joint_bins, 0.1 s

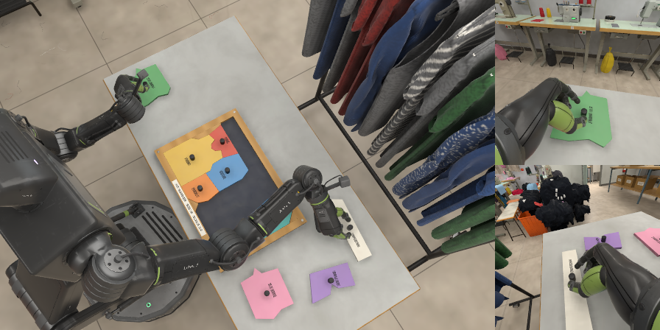R joints 48 22 -23 49 -22 -96 148, 594 -501 40, 46 -46 -76, -71 -71 0, 16, tips 15 25 125, 16 69 126, 6 43 74, -10 41 66, -21 40 59. L joints 7 11 -21 120 -41 -113 119, 428 290 55, 58 16 -80, 26 -97 0, 17, tips 15 -24 124, 15 -69 125, 6 -43 74, -10 -40 66, -21 -39 59. Torso joints 415. Base. Camera 212 -477 1336, 21 24 -95, 74 -67 0

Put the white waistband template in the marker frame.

129 127 128 122 127 132 130 43 128 128 128 128 128 128 128 128 128 128 128 128 128 128 128 128 128 128 128 128 128 128 44 128 128 128 128 128 128 128 128 128 128 128 128 128 128 128 128 128 128 128
